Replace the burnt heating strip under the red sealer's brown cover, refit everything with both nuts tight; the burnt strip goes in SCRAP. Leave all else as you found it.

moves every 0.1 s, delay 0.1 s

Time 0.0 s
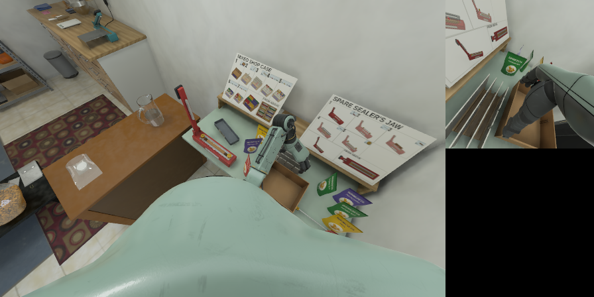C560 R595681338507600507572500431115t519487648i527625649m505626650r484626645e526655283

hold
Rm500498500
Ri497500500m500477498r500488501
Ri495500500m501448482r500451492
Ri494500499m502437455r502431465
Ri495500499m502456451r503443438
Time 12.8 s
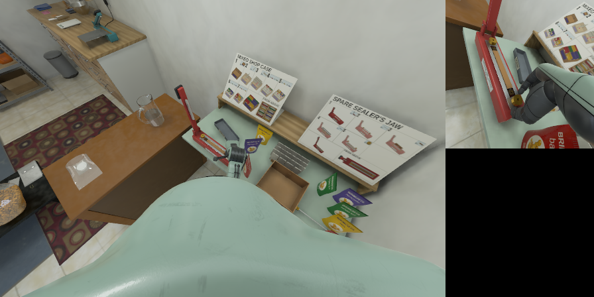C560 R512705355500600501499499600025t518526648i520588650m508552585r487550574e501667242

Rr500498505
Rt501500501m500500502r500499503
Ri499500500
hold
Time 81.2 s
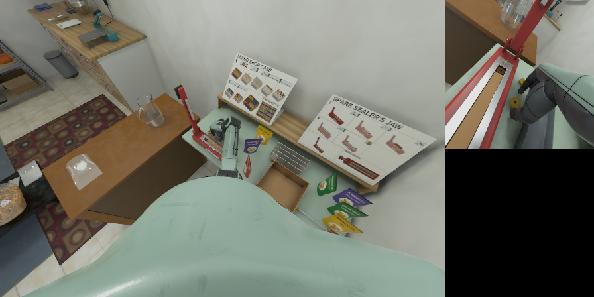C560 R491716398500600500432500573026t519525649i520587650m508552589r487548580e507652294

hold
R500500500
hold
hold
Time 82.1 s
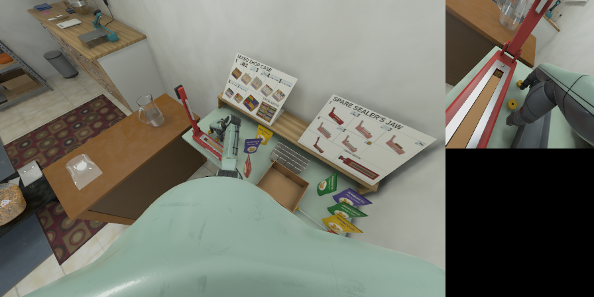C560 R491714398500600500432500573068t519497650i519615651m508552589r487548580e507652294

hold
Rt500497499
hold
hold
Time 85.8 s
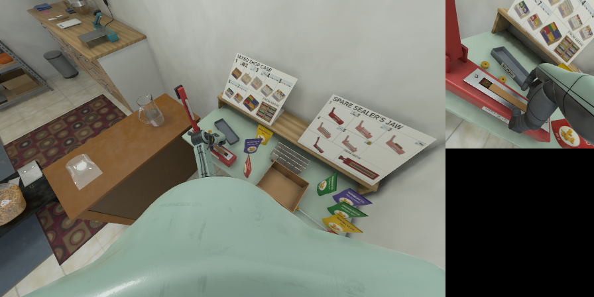C560 R491706373500600500564500576032t521521632i521591633m508552590r487548580e495664265

R500507500
R500513499
R500513499
R500510500
R500509500
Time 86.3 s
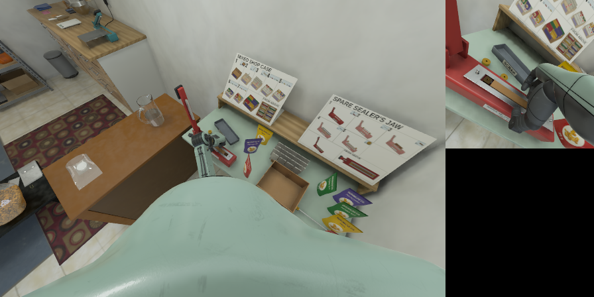C560 R491711373500600500564500576032t521521632i521591633m508552590r487548580e495664264

R500508500
R500505500
hold
hold
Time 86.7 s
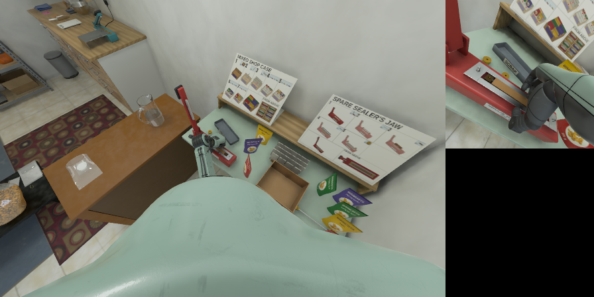C560 R491712374500600501564499576031t521521631i521591633m508552590r487548580e495664264

Rt501503498i501497498
Rt501505498i501495498
Rt501504498
Rt500498501i501496500
Ri501495500
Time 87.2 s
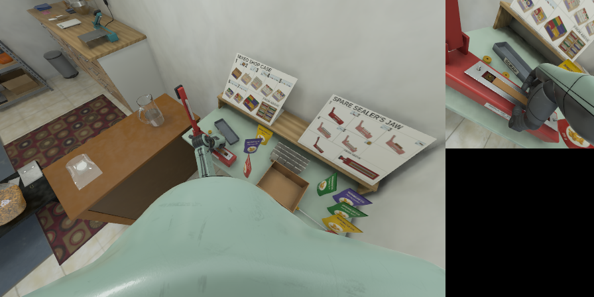C560 R491713373500600501564499576027t522524629i522587630m508552590r487548580e495664264

Rt500502500i500497499m500500499
Rt501510499i501492497m500500497r500500497
Rt501517496i502487494m500499496r500500496
Rt501518496i502485494m500500496
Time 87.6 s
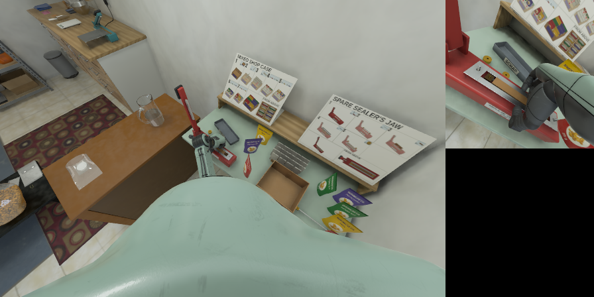C560 R491713373500600500564500577024t522525629i523585630m508552587r487548577e496664264

Rt502519494i503483494m500500496r500500497
Rt502518494m500500496r500500497
R500500500m500500496r500500497
R500498501m500500496r500501497
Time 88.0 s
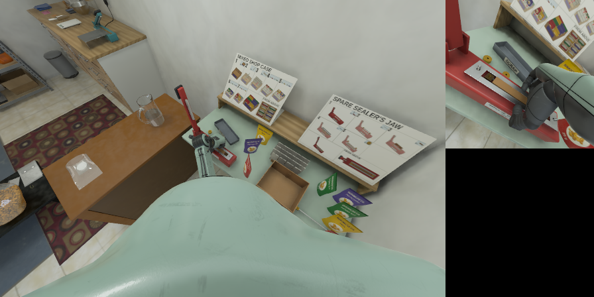C560 R491713373500600500564500576023t522526629i523585630m508552582r487548573e495664264

R500497501m500500496r500501497
R500496501
R499495500i502482493m500501498r500501497
R499494499
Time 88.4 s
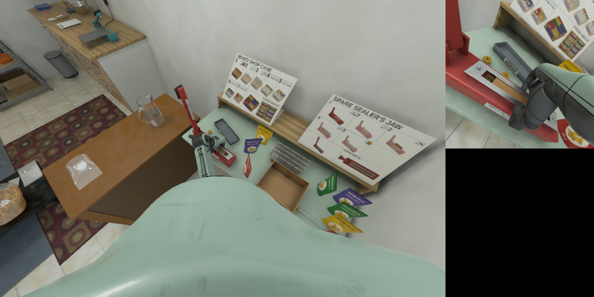C560 R491712373500600500564500576023t522526629i523585630m508552578r487550570e495664264

R500495499m500502498r500501498
R501496500
R501496501
R501495501
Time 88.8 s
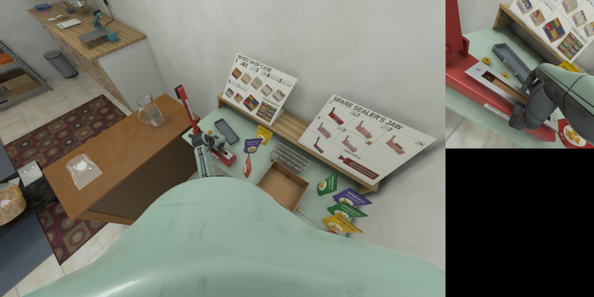C560 R491710373500600500564500577024t522526629i522585630m508554576r487551568e495664264

R500495501r500501499
R499494501
R499495500
R500495499
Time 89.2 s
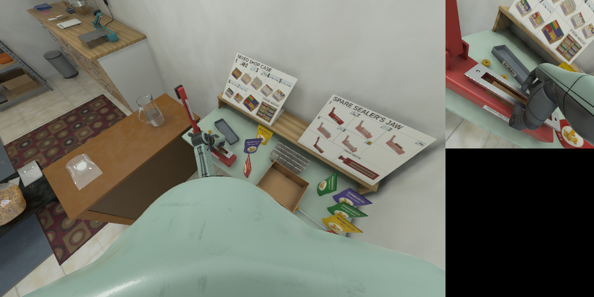C560 R490708373500600500564500577024t522526629i522585630m508554576r487552567e495664265

R500495499
R500494499
R500494500
R500493500
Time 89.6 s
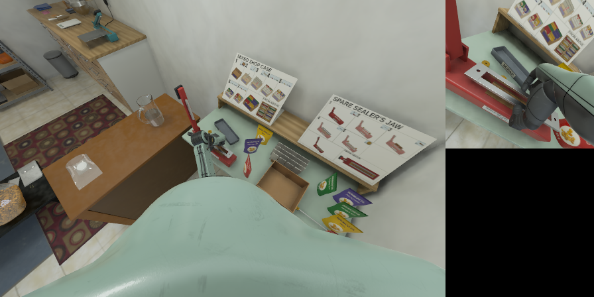C560 R491706373500600500564499577024t522526629i522585630m508554576r487552567e495664265

R501495500
hold
R500499500
hold
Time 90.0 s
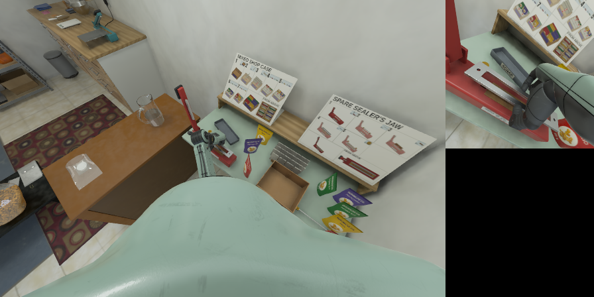C560 R491704373500600500564500577024t522526629i522585630m508554576r487552567e495664265

hold
R501493500
R502486500501499499500
R505479500504499497500
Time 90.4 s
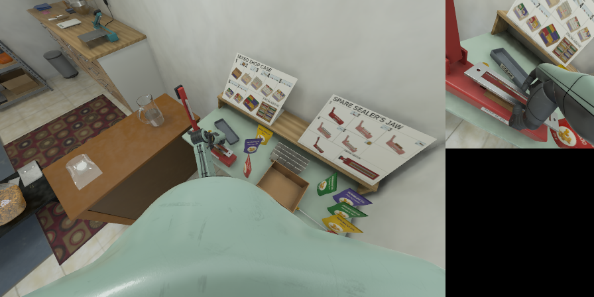C560 R491701373501600501564499577024t522526629i522585630m508554576r487552567e495664265

R509474499507499494500
R514469499510497492500
R518467500512497491500
R524471500513496490500
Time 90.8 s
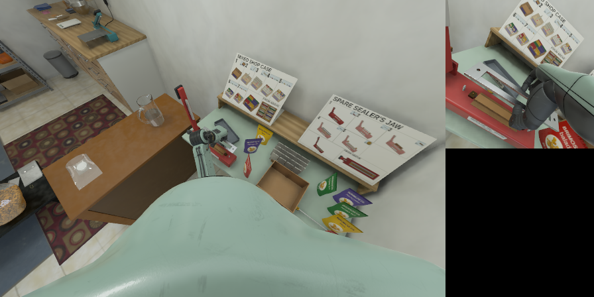C560 R498688374512598516560480577024t522526629i522585630m508554576r487552567e497665260

R529476500514496490500
R533482501515495490500
R536485501515495490500
R539487500514495490500
